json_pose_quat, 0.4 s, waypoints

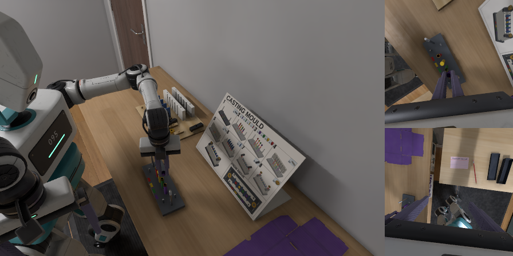R 319 -300 313, 0 0 -100, -82 -57 0, 128. L 463 46 119, -1 1 -100, 98 17 -1, 13. Base. Camera 599 -490 822, -4 74 -67, 100 6 0
{"right": {"position": [0.319, -0.300, 0.313], "rotation": [0.001, 0.887, -0.462, 0.000], "gripper": 0.128}, "left": {"position": [0.463, 0.046, 0.119], "rotation": [0.008, -0.643, -0.766, -0.002], "gripper": 0.013}, "base": [0.000, 0.000, 0.000]}

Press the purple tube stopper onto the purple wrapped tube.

{"right": {"position": [0.320, -0.300, 0.313]}, "left": {"position": [0.469, 0.023, 0.105], "rotation": [0.003, -0.643, -0.766, -0.002], "gripper": 0.000}}
